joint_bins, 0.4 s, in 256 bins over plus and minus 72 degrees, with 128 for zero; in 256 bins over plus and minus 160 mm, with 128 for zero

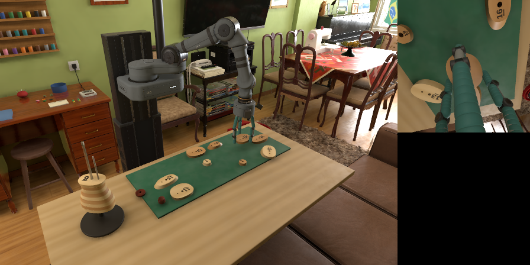R joints -61 31 56 107 -5 19 87, 445 320 865, 1 0 -100, -87 -49 0, 76. Torso joints 866. Base. Camera 1224 -502 1526, -71 51 -49, 58 81 -1

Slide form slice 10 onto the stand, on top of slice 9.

141 129 117 140 129 128 94 134 128 128 128 128
